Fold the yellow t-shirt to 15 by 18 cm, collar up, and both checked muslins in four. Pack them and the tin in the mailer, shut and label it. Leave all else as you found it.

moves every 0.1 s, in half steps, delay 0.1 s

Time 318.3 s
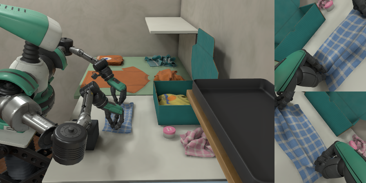C523 R478646502499600500591501541000t515541625i522552626m505550625r488547622l473549609e455603406 L479646562500600500406500534000t515461625i521447626m504452626r488453622l472451609e396585629

R496482499 L496480501
R496480499 L496480499
R496482499 L496484501
R496484499 L494486501
R498488500 L496486501
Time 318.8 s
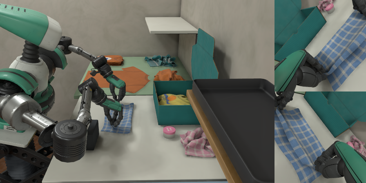C523 R477641502499600500591501541000t515541625i522552626m505551625r488547622l473549609e456601406 L478642562500600500406500534000t515461625i521446626m504452626r488453622l472451609e394583629

R498492500 L498490500
hold
R500498500
hold
hold
R494500497500500502500 L494498501499500504500
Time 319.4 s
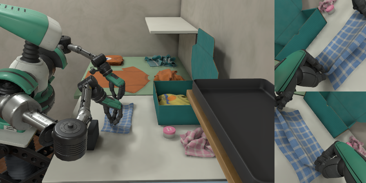C523 R477639502499600500591501541000t515541625i522552626m505551625r488547622l473549609e456600406 L477640562500600500406500534000t515461625i521446626m504452626r488453622l472451609e393583629

R488500498501500506500 L490498500498500508500
R484500497500500512500 L486500499500500512500
R480498498499500516500 L484500501501500516500
R478498498498500520500 L482500501500500520500
R480500498499500524500 L484500501500500522500
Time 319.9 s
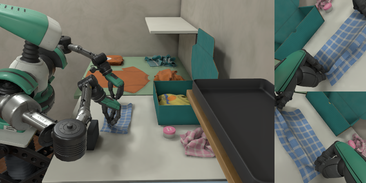C523 R474639501494600500591506541000t515541625i522552626m505551625r488547622l473549609e456600406 L475640562493600499406494534000t515461625i521446626m504452626r488453622l472451609e394583629

R484500497499500526500 L485500501499500526500
R486500497499500528500 L489502502499500528500
R492504498499500524500 L496504501499500524500
R500510498499500518500 L502508500501500518500
R506516499498500510500 L506514501
